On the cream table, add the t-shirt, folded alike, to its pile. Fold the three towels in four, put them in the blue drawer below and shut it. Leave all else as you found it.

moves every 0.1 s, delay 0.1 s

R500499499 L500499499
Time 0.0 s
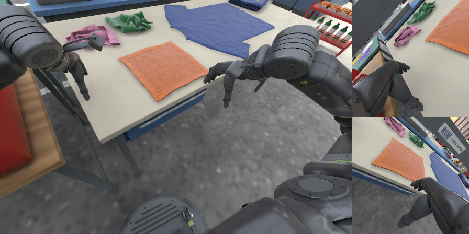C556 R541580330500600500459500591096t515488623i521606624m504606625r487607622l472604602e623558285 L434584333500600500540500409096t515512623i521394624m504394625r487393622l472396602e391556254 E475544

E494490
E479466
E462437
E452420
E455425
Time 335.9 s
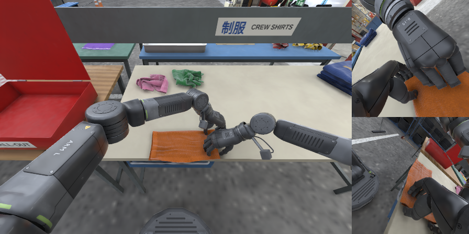C549 R541634316492600500400492501035t515521625i521571626m504571625r488572621l473574609e624572268 L543634342496600500400496501035t515479624i521428625m504429625r487428621l472427609e452573309 E500545

R497503499i500494500m500496500l500495500 L495503499i500504500m500505500l500505500
R497503499t500504500i500494500m500496500r500495500l500495500 L495503500t501497500i500504500m500505500r500505500l500505500
R497503499t500505500i500494500m500496501r500495500l500495500 L495503500t501497500i500504500m500505500r500504500l501505500
R497503499t500505500i500494500m500496501l500495500 L495503500i500504500m500505500r500505500l501505500
R497503499t500505500i500494500m500496501r500495500l500495500 L495503499t500498501i500504500m500505500r500505500l500505500
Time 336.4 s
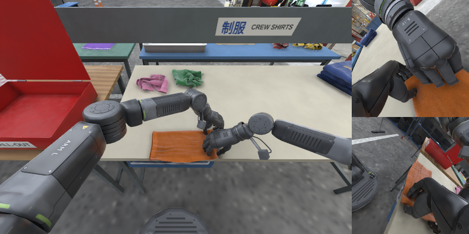C549 R539634316492600500400492501023t515527625i521564626m504565625r488565621l472566609e623572269 L541634342497600500400496501023t515473623i521434625m504436625r487436621l472435609e451573309 E500545

R497503499t500505500i500493500m500495500r500495500l500495500 L495503499i500505500m500505500r500505500l500505500
R497504499t500505500i500493500m500495500r500495500l500495500 L495503499t500498501i500505500m500506500r500505500l500505500e496498501
R497504499t500506500i500493499m500495500r500495500l500495500 L494503500t501497501i500505500m500506500r500505500l500505500
R498504499t500506499i500497499m500495500r500495500l500495500 L494503500t501497500i500505500m500506499r500505500l500505500
R497504499t500508499m500495500r500495500l500494500 L494503500t501497500i500505500m500507499r500505500l500505500
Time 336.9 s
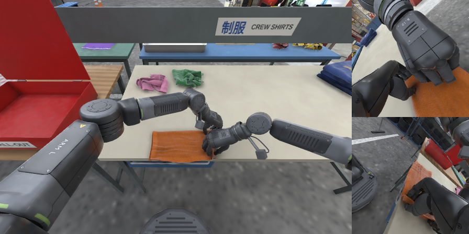C549 R537634316492600500400492502011t515531625i521557626m504558625r488558622l472558609e623573270 L539634342497600500400497502011t514468624i521440626m504443626r487443621l472442609e449572310 E500545

R497504499t500503499m500495500r500495500l500494500 L494503500t501496500i500506499m500507499r500505500l500505500
R497504499t501504499m500499500r500495500l500496500 L494503500i500507499m500507499r500505500l500505500
R497504499t503521493i499490497m500496498r500496500 Lt500501500i500507499m501502498r500505500l500505500
Rt505538483i499482492m501492495 Lm501502498r500505500
Rt507547474i498476488m501489494 L497504500i500507499
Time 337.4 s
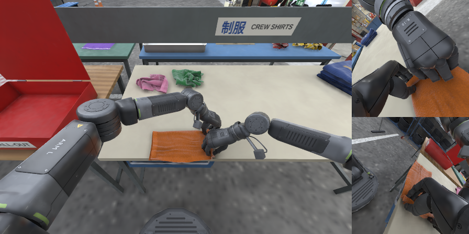C549 R536634316492600501400492501006t514533625i521555625m504555625r488552622l472552609e622573271 L538634342497600500400497502007t515468624i521445626m504446626r487451622l472450609e447572310 E500545

Li500507498
Rr500498499 Lt501491498m500503498
Rm500487494l501499500 Lt503473490i498514493m500508496
Ri497477488r500497499 Lt506459480i497522489m501512494
Rt507544474 Lt507456476i497525487m501513493
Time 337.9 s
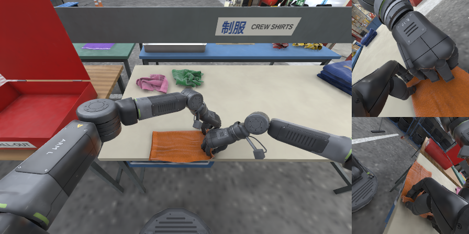C549 R536634316492600501400492501003t514536624i522554625m504556625r487552622l472552609e622573271 L538634341497600500400497502004t515466624i521448626m503446625r487453622l472451609e447572310 E500545

Lm501514493
Lt507458476i497527486m501515493
Ri498476488m501486494l500499500 Lt507458476i497528486m504515493
Lt507457476r500499500
R500503499 L498502501m504515493
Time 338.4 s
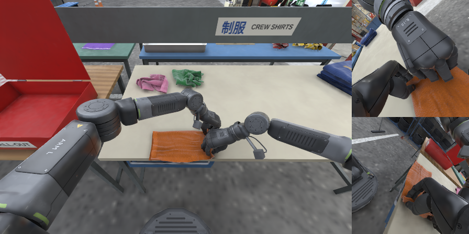C549 R536634316492600501400492501003t514536624i521554625m505556625r487551622l473551610e622573271 L538634341497600500400497502002t514464624i521448626m501447626r487454621l472451609e447572310 E500545

R499500498t508544474 L497499500t507456475i496529485m504516493
R498496498499500498500r500497499 L495495500500500499500m503516492
R495490498500500497500i498476488 L494490500500500498500
R493485498500499496500 L492485500500499497500m500517491
R491483498500500496500 L491483499500500496500
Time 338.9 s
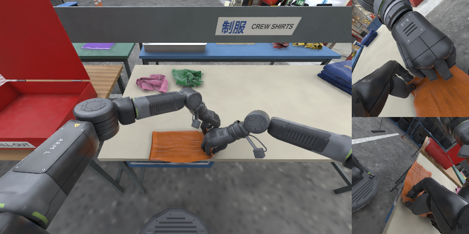C549 R535631316494600500400494501003t514536624i521553625m505556625r487550622l473550610e621571272 L536631341498600500400498502001t515464624i522448626m504447627r487453621l472451609e444571310 E500545

R491484498500500495500e495490511 L490483499500500496500t506456474
R490485498500500495500m500486493l500499500 L489484499500500496500
R490486499500500496500 L489485500501500496500
R491489499500500497500 L490489499500500496500
R493492499500500498500t507545474 L492492499i495530484
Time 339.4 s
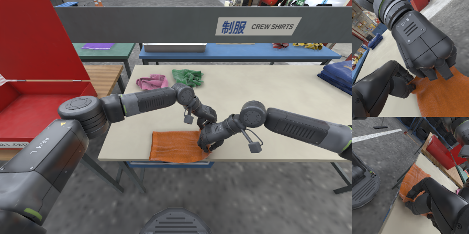C549 R531624316502600500400502501003t514536624i521553625m506555625r487550622l472550610e619568277 L532624341505600500400505502001t515464624i522448626m502448627r487453621l472451609e436570310 E500545

L495496499500500499500
R499498499500500499500
hold
L499499500
hold
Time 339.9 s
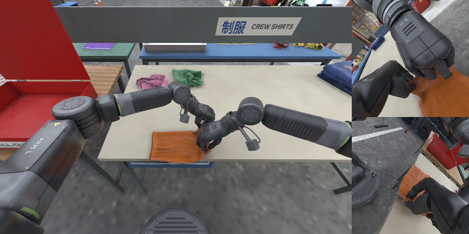C549 R530623316504600500400504501003t514536624i521553625m506555625r487550622l473550610e618567278 L531623341507600500400507502001t515464624i522448626m502448627r487453621l472451609e434570310 E500545

R496496499 L496496499500500499500
R493492498500500499500 L493491499500500498500
R488486498500500497500 L487486499500500497500
R484483499500500496500 L483483499500500496500
R481482500500500496500 L479483499500500495500e476496496
R479485499500500496500 L478485498500500495500m503517491
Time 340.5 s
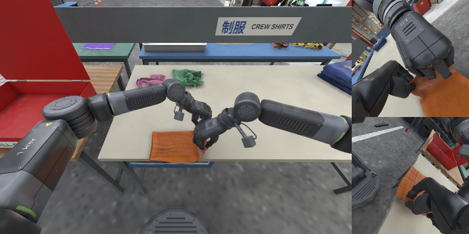C549 R525617316507600500400507501003t514536624i521553625m506555625r487550622l473550610e613565284 L526617341511599500401511501001t515463624i522448626m502448627r487453621l472451609e426568309 E500545

R478488498500500496500 L477488498500500495500
R477491498500500495500 L476491498500500494500
R475493499500500494500 L474493499500500493500
R473494499500500494500 L473494499500500493500
R473496499500500495500e472492521 L473496498500500494500
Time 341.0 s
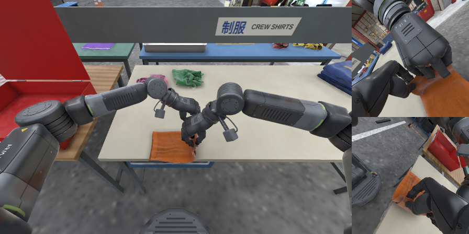C549 R514613316516599500401516501003t514536624i521553625m506555625r487550622l473549610e602563295 L514613340522598500402522501001t516463624i522448626m504448627r487453622l472451609e412571304 E500545

R473497498500500495500 L473497498500500494500
R474501498500500495500 L474501498499500494500e478509486
R475504498501500494500 L475504498499500493500e479510485
R476508499501500494500 L476508498500500493500
R475509499500500495500 L476510498500500494500
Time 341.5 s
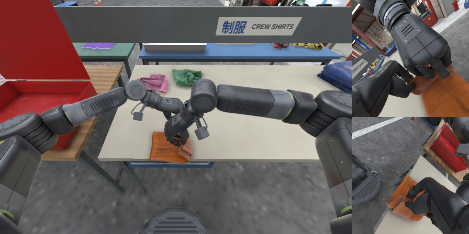C549 R501613315525597500403525501003t514536625i521553625m506555625r487549622l473549610e587560304 L501613340533594500406533501000t516463624i522448626m504447628r487453622l472451609e400576296 E500545

R476511499500500495500 L476511498500501494500
R478512498500500494500 L478512498500501494500
R479513499501500494500 L479513498500500494500
R480514499501500495500 L480514498500500495500
R482515498500500495500 L481516498500500495500
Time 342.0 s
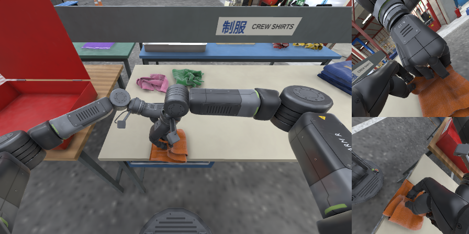C549 R490619315535594500406535501003t514536625i521552625m506555625r487549622l473549610e571562309 L490619339543590500410543501000t516463624i522448626m504447628r487453622l472451609e394584287 E500545

R483516498500500495500 L482517498500500495500
R486515499500500496500 L485515498500500495500
R490511499500500497500 L489511498500500496500
R495506499 L494507499
R499503499501500499500
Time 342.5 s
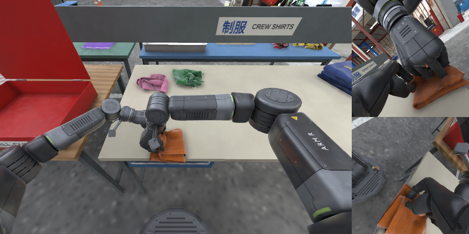C549 R483626315542591499409542501003t514536625i521552625m506555625r487549622l473549610e562564310 L483626339550587500413550501000t516462624i522447626m504447628r487453622l472451609e392589282 E500545

hold
hold
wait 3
R501498498 L502499499
hold
hold
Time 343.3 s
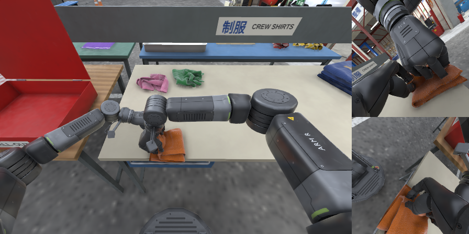C549 R482627315542591500409542501003t514536625i521552625m506555624r487549622l473549610e561564310 L482627339550587500413550501000t516462624i522447626m504447628r487453622l472451609e392590281 E500545

L501498499
Le499496501
hold
R501500499 L500499499
R500502499 L499502499
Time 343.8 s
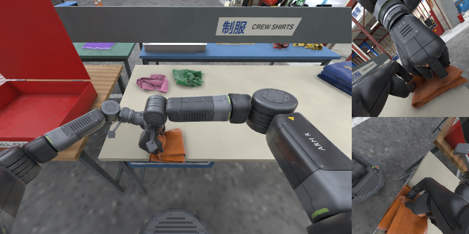C549 R482627315542591500409542501003t514536625i521552625m506555624r487549622l473549610e561565310 L482627339550587500413550501000t516462624i522447626m504447628r487453622l472451609e392589282 E500545

R498503499 L498503499
R497503498 L498503499
R497502498 L499503499
R499501499
hold
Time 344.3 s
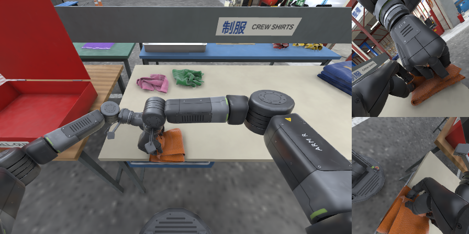C549 R481629315542591500409542501003t514536625i521552625m506555624r487549622l473549610e559566310 L481629339550587500413550501000t516462624i522447626m504447628r487453622l472451609e392590281 E500545

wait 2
L500499499
Li495530484
R500499499t506538480i499483491m499491496r500503501l499504500 L499499499500500501500t504465481i496523489m501513492r500496501l499496501
R498499499500500501500t502514494i500501498m498505500r500509500l497514501 L498499499500500502500t501489495i498503497m500495498r500488501l498485502
R497499499500500502500t501489500i501518501m498518501r499521501l499525500 L497499499500500503500t499514500i499483499m499484498r499476502l499477501
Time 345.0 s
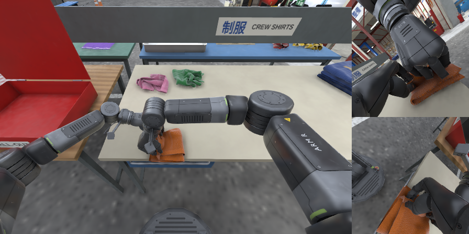C549 R481629315542591500409542501003t514536624i519553625m506555624r487550622l472551610e559566310 L480629339549587500413549501000t516462623i522446627m506446628r487451622l471449610e391589281 E500545

R497500499500500502500t501481500i502520500r500521500l500520500 L497499499500500503500t499521501i499480499m498483498r500478500l501477499
R497500499500500502500t501476501i501520500m499518500r501514499l501512499 L498499499500500503500t500525502i499478498m499483498r501486499l502487498
R497499499t500486500i500510499m500508500r501510499l501507499 L497499499500500503500t500514501i500489499m500490499r501492498l502492499
R497499499500500502500t500496500i500503500m500503500e497497501 L497499500500500503500t500504500i500497500l501496499
R496500499500500502500t500501500i500498500e499499500 L497499500500500504500m500499500
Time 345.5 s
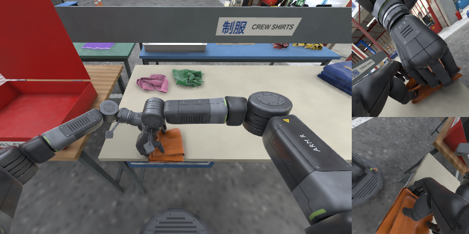C549 R478629315539592500408539501046t515516624i521577625m504577625r487574621l472576609e559566310 L478629339545589500411545501044t515483624i521423625m504424625r488426622l472423610e390587281 E500545

R496500499500500502500t500502500r500501500 L497500499500500504500
R497499499500500502500i500499500 L497499499500500503500
R497499499 L497500499500500503500
R497499499500500502500 L497499499500500503500
R497500499500500502500 L497499499500500503500
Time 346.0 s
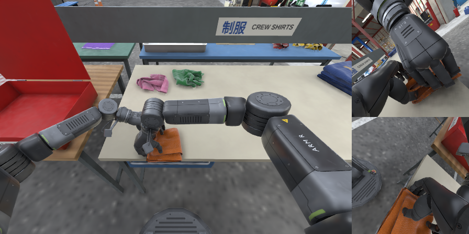C549 R476630315537593499407537501043t515518624i521576625m504576625r487576621l472578609e558567310 L476630339539592499408539501043t515482624i521424625m504424625r488424621l472422609e389585282 E500545

R497500499500500502500 L497499499500500503500
Lt500500501
L500499499500500501500
hold
hold
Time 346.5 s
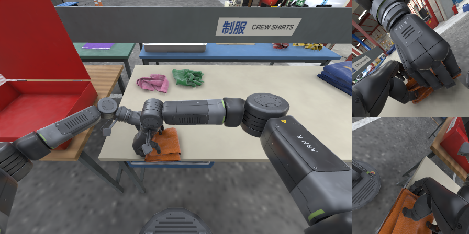C549 R475630315535594499406535501043t515518624i521576625m504576625r487576621l472578609e558568310 L475630339536593499407536501043t515482625i521424625m504424625r488424621l472422609e389584282 E500545

hold
R498499500500500501500 L498499499500500501500
R494499500 L494499499500500502500t500501499
R490499499501500502500 L490498499500500503500
R488498499501500502500 L488498499500500503500
R488497499500500503500 L488497500501500504500
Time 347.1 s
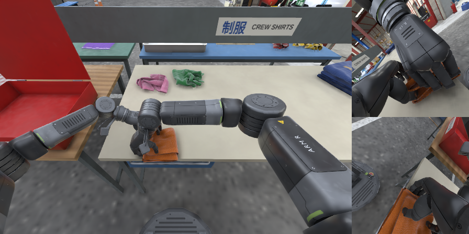C549 R472630315533594500406533501043t515518624i521576625m504576625r487576621l472578609e556568309 L472630339533594499406533501043t515482624i521424625m504424625r488424621l472422609e388583282 E500545

R489496499500500504500 L489496500501500504500
R490494499500500505500 L490494499500500505500
R491491499500500505500 L491492499500500505500
R494490499500500505500 L493489499500500505500
R498489499500500505500 L495488499500500505500
